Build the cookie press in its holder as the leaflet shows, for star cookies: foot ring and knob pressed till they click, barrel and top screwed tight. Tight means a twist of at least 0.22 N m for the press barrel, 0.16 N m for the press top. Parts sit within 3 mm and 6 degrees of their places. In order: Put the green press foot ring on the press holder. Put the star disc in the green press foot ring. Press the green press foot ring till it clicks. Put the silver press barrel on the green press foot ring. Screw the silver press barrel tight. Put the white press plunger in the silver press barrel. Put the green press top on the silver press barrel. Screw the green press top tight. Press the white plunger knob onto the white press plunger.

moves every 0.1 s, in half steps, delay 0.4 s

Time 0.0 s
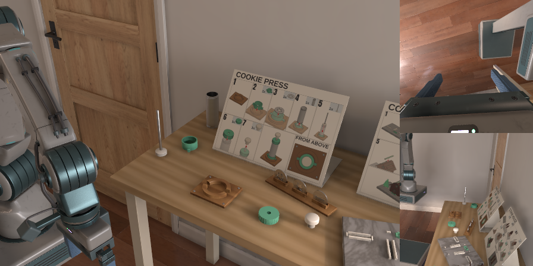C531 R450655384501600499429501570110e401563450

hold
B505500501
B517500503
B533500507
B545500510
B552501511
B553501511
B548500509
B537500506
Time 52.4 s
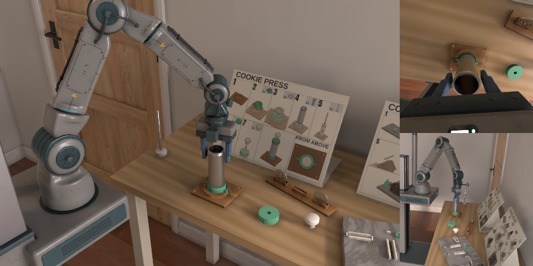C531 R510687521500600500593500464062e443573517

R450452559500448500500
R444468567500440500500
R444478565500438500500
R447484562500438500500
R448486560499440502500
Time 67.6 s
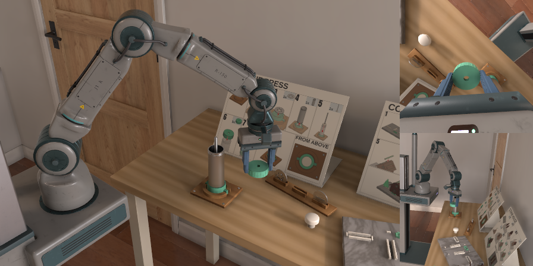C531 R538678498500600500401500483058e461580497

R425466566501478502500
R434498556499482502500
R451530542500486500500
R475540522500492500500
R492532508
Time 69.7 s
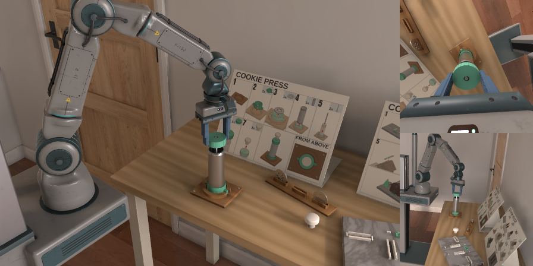C531 R510671521500600500412500452058e437567500

R500524500
R500522500
R500518500
R500514500
R500512500
R500510500
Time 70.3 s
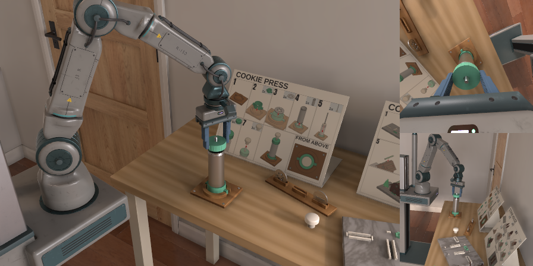C531 R510675521500600500412500452058e439568501

R500508500
hold
hold
R500508500500546500500
R500508500500592500500
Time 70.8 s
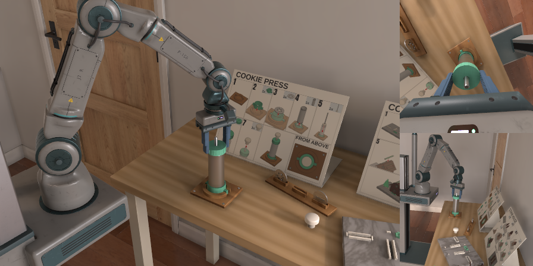C531 R510678521500600500412500452058e441568502

R500508500500608500500
R500508500498610499500
R500508500498612499500
R500508500498614499500
R500508500498612499500
R500508500498612499500
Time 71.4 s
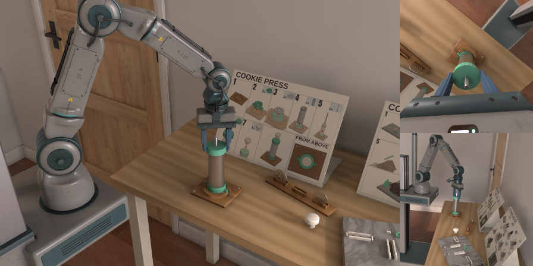C531 R510678521500600500400500493058e441569504

R500506500498612499500
R500506500498612499500
R500506500496612499500
R500506500496612501500e497508534
R500506500496612501500
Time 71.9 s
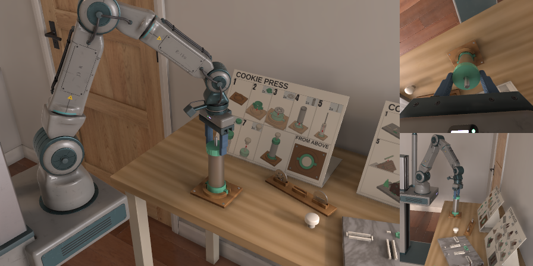C531 R510678521500600501452499588058e439569508

R500506500496612501500
R500506500496612501500
R500506500497612503500
R500506500497612503500
R498506499497612503500
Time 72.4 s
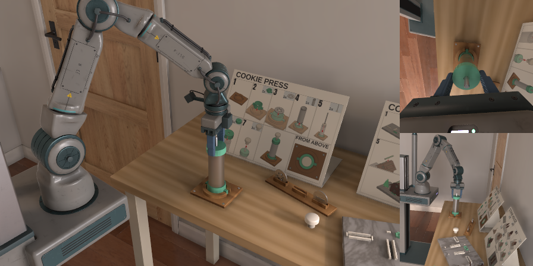C531 R510678521501600501552499586058e438570514

R498506499497612503500
R500506500499608504500
R500508500499582504500
R499508502499552504500
R499508502501526502500
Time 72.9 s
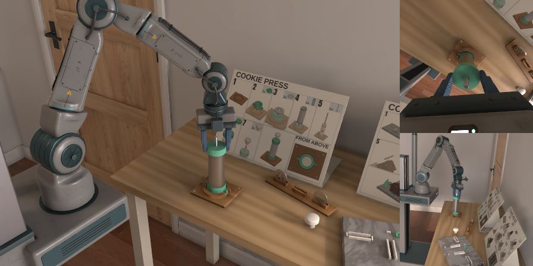C531 R510678521502600501600498498058e436572522

R499508502501510502500
hold
hold
R500508500501500502510
hold
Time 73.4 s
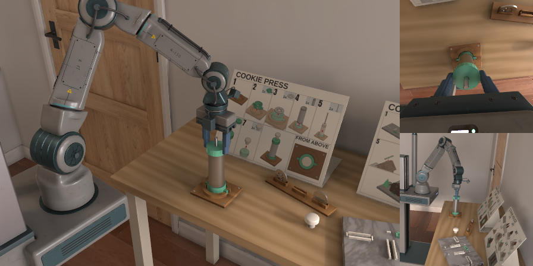C531 R510678521501600500579499439058e435574528

R500508500
hold
R498498499500492500500
R500500500500454500500
R500500500500412500500
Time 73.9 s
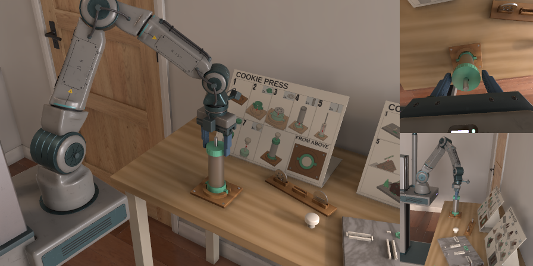C531 R511680521500600500579500438068e436574528

R500500500502394501500
R500498500502390501500
R500498500502390501500
R500500500500390500500
R500500500500390500500
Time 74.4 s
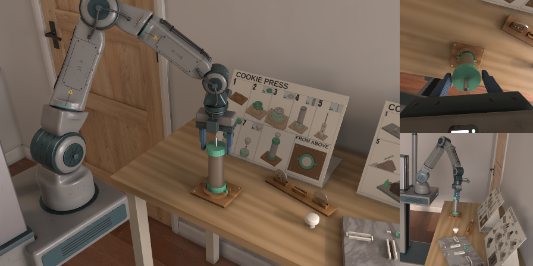C531 R510680521500600500598500478068e436573525

R500500500502390501500
R500500500502390501500
R500500500500388500500
R500500500500388500500
R500500500499390502500
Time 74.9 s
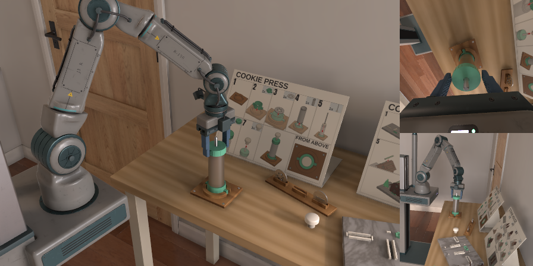C531 R510680521500600500569500573068e438571517

R500500500499390502500
R500500500502390501500
R500500500502390501500
R500500500500390500500
R500500500500390500500
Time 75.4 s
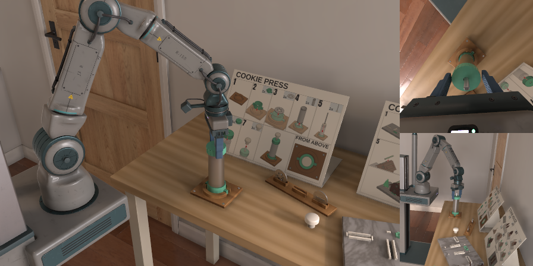C531 R510680521500600500471500596068e440569510

R500500500502390501500
R501500498502390501500
R500500500500394500500
R500500500500420500500
R500500500500450500500
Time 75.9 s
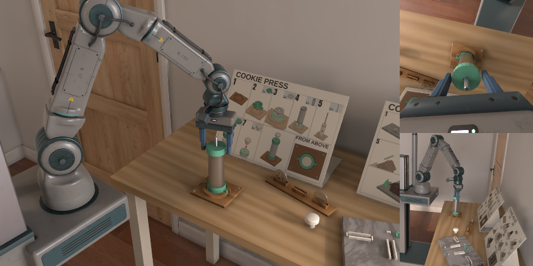C531 R510680521500600500403500524068e441569505

R500500500500476500500
R500500500500492500500
hold
hold
R500500500500500500460
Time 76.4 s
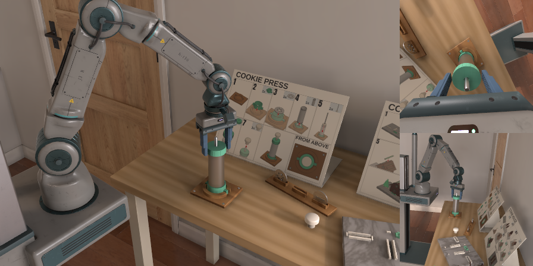C531 R510680521500600500412500453068e442569501

R500500500500500500460
R500500500500500500460
R500500500500500500490
R500500500500526500490
R500500500500570500490
R500500500500600500500
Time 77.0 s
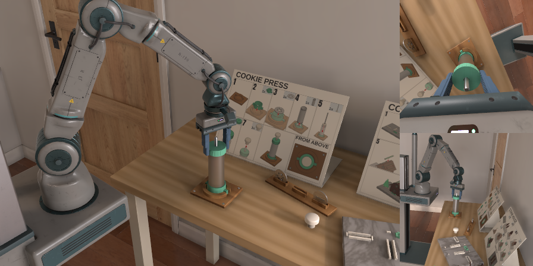C531 R510680521500600500413500451058e442569501

R500500500500610500500
R500500500498610499500
R500500500498610499500e494502527
R502498501498610499500
R502498501498610499500
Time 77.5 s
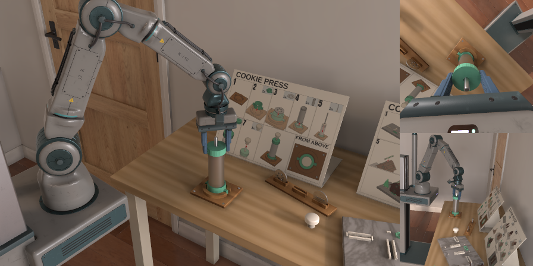C531 R510680521500600500400500493058e441569503

R502498501498610499500
R502498501498610499500
R502498501498612499500
R500498500498612499500
R500498500496610499500
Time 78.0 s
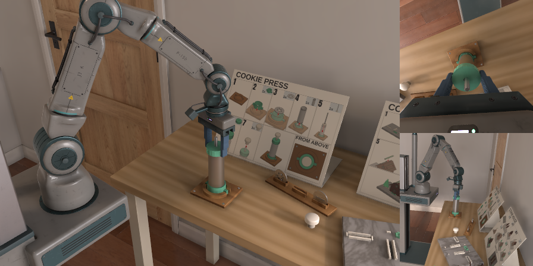C531 R510680521500600500444500583058e440569509

R501498498496610499500
R501498498496610501500
R501498498498610501500
R501498498498610501500
R500498500498610501500
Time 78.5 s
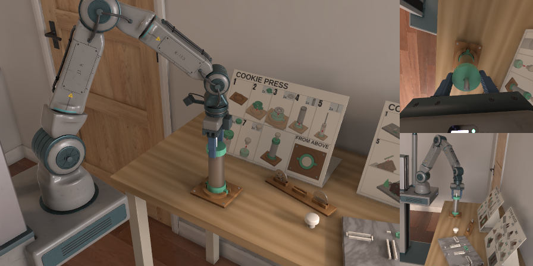C531 R510680521500600501543499590058e439570514

R500498500497612503500
R500498500497612503500
R500498500497594503500
R500500500499564502500e500514531
R500500500499536502500
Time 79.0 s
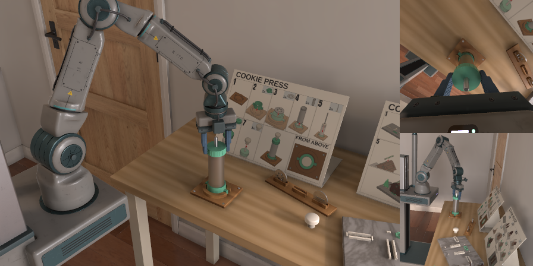C531 R510680521501600501600499508058e437572521

R500500500499516502500
hold
hold
R500500500502500501510
hold
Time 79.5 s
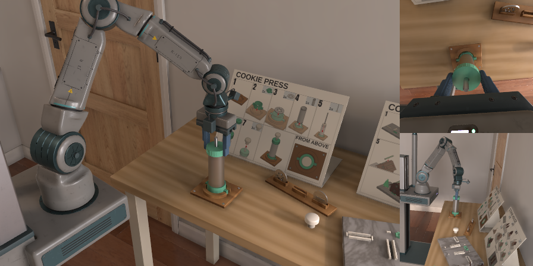C531 R510680521501600499580499440058e436575529

hold
hold
R498500499499492502500
R498500499500454500500
R500500500500412500500
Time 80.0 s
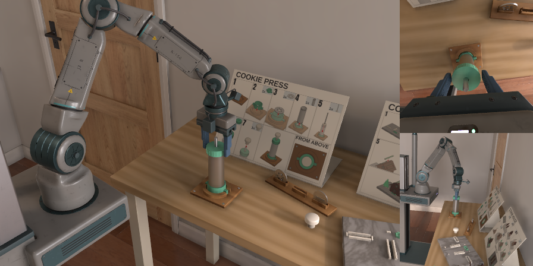C531 R510680521501600500578499438068e436575529

R501500498500392500500
R500500500502390501500
R500500500502390501500
R500498500502390501500
R500500500500390500500
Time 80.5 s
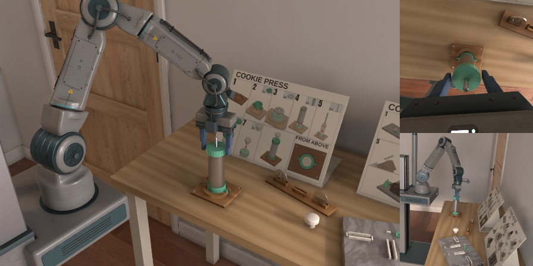C531 R510680521500600500591500458068e436573526

R501500498500388500500
R500500500500388500500
R500500500502390501500
R500500500501390502500
R500498500499390502500
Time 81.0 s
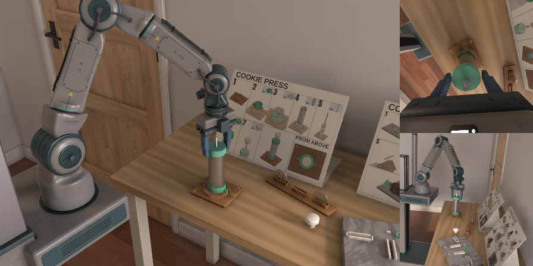C531 R510680521500600500576500565068e438571517

R500500500500390500500
R500500500502390501500
R501500498502390501500
R500500500500390500500
R500500500500390500500
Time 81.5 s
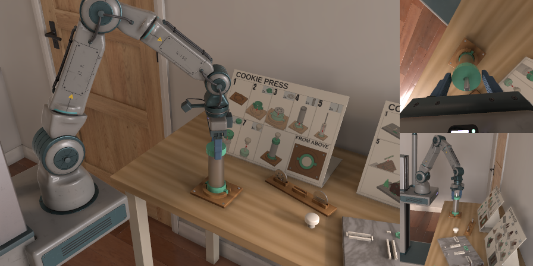C531 R510680521500600500481500598068e440570511

R500498500502390501500
R500498500502390501500
R500500500500394500500
R500500500500420500500
R500500500500450500500
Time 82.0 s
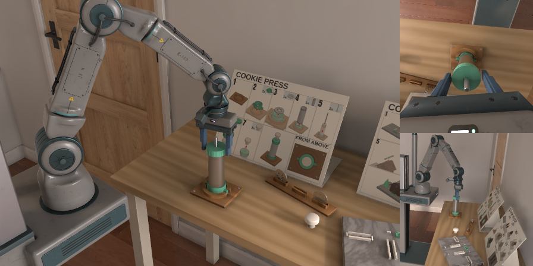C531 R510680521500600500406500534068e441569505

R500500500500476500500
R500500500500492500500
hold
hold
R500500500500500500460
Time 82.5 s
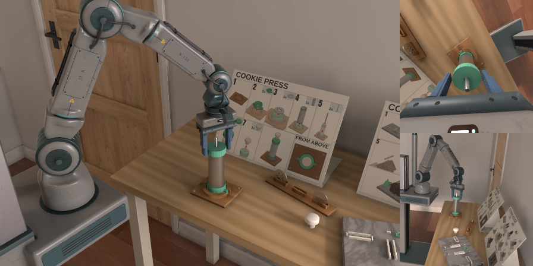C531 R510680521500600500411500455068e442569501

R500500500500500500460
R500500500500500500460
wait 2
R502500501500500500460
R502500501500500500490
R502500501500500500490
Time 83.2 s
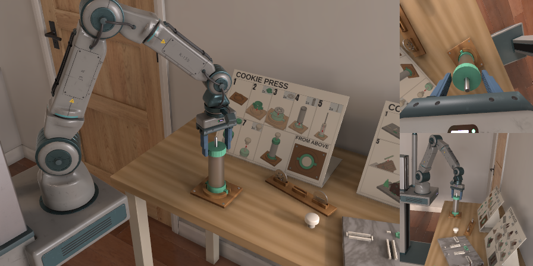C531 R510680521500600500413500451067e442569501

R502500501500526500490
R500500500500570500500
R502500501500600500500
R502500501498610499500
R502500501498612499500
R502500501498610499500
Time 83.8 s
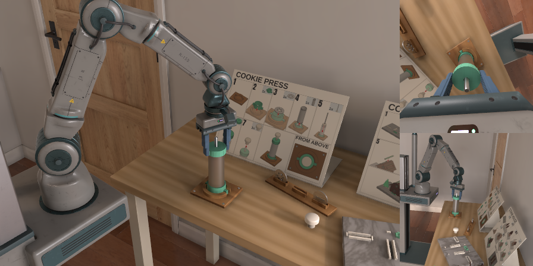C531 R510680521500600500409500458058e442569501

R502500501499610498500
R502500501499612498500
R502500501498612499500
R502500501498612499500
R502498501496610499500
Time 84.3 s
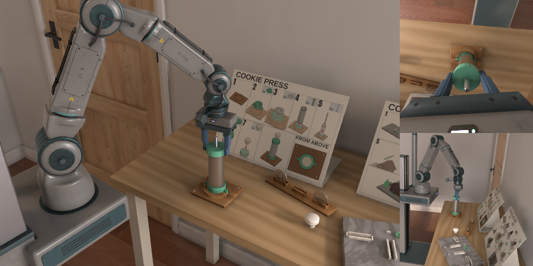C531 R510680521500600500410500544058e441569506

R502498499496610499500e493504531
R502498499496612499500
R502498499496612499500
R502498499496612501500
R502498499496612501500
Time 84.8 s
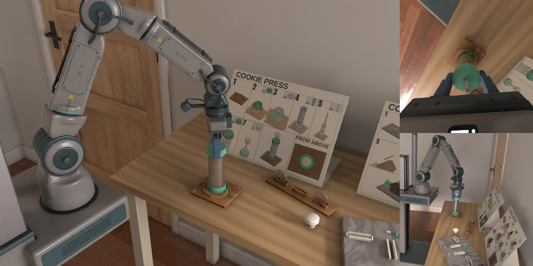C531 R510680521500600501493499600058e440570511

R502498499496610501500
R501498498498610501500
R501498498498612501500
R501498498497612503500
R501498498499596504500
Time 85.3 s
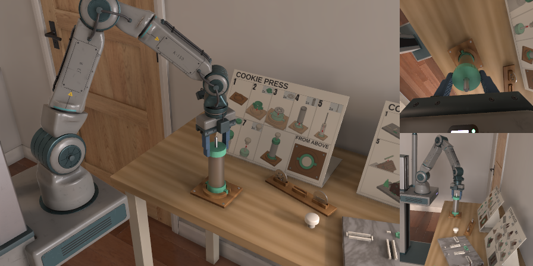C531 R510680521501600501588499548058e438571518

R500500500499568502500
R500502500500542500500
R500502500500522500500
R501502498500510500500
hold
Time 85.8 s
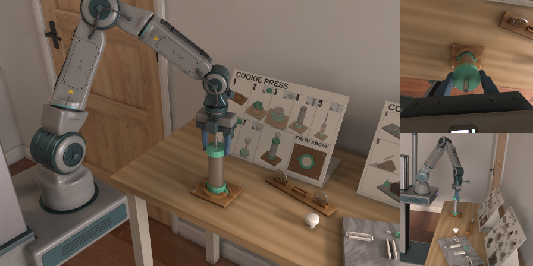C531 R510680521500600500589500454058e437574527

hold
R501502498500506500513
hold
R500502500
hold
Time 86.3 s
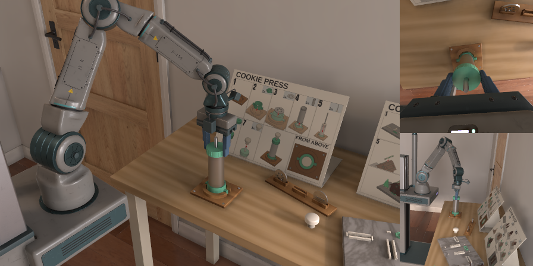C531 R510680521500600500580500440058e437574528

hold
hold
R500480500500500500497
R500458500500498500497
R501432498500496500500
R505416495500492500500
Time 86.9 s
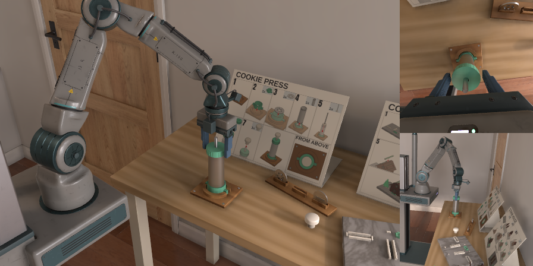C531 R511681521500600500579500438071e437575529

R533426480500482500500
R563448462500472500500
R585478449499466502500
R592502445499462502500
R593518443500460500500
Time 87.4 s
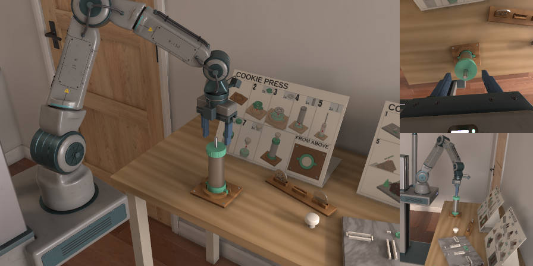C531 R511667520500600500580500441068e431571524

R590526444502458499500
R588534446502456499500
R587542448501454498500
R585550449501454498500
R580556452501454498500
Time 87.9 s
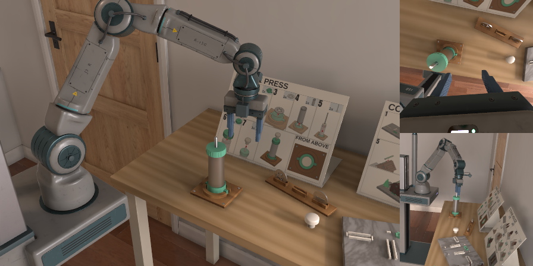C531 R532662508499600499595500469068e449578522

R578562453501456498500
R575566455501458498500
R573570456501460498500
R568574459501462498500
R557574468501468498500
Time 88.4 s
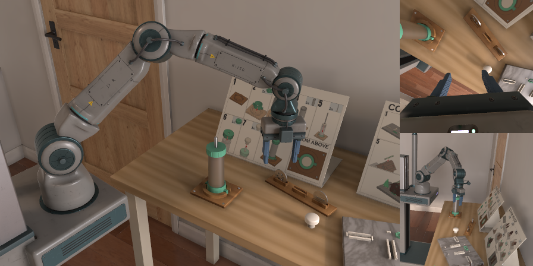C531 R556674493499600500599501512068e473594513

R542570476501476498500
R524552488501486498500
R509534496501492498500
R502516501
hold
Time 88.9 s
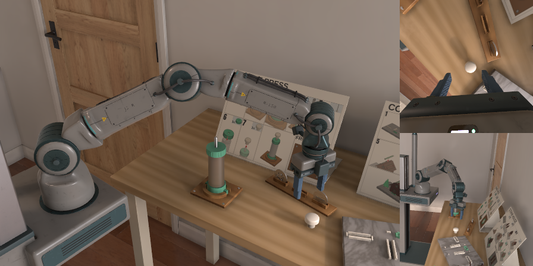C531 R574693482499600500589500546068e490616500

hold
hold
hold
R499518502
R499538502
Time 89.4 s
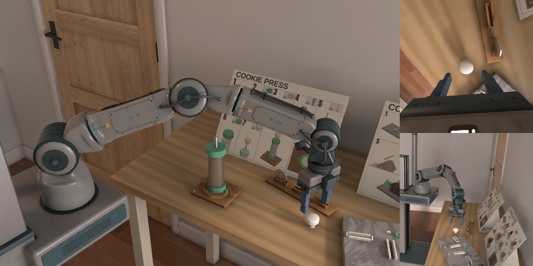C531 R577701480500600500585500553068e493623497

R499554502
R498558501
R498546499
R500530500
R500514500
R500504500
